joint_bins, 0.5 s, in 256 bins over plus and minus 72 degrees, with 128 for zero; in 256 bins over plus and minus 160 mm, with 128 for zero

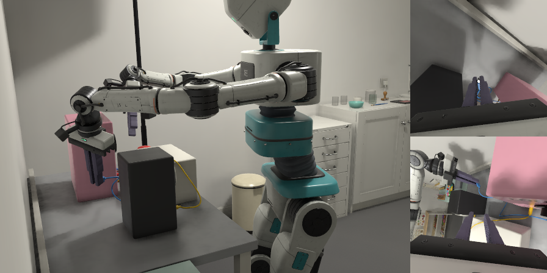R joints 77 34 -68 79 -65 71 -154, 536 -20 244, -4 76 -65, 21 -63 -75, 32. L joints 86 24 -85 44 103 -83 72, 636 186 141, 2 -33 -94, 80 -55 21, 8. Torso joints 378. Base. Camera 444 1314 520, -11 -97 -23, -99 12 -3

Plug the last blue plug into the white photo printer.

128 128 128 128 128 128 128 63 122 139 141 165 140 141 102 0 128 128 128 128
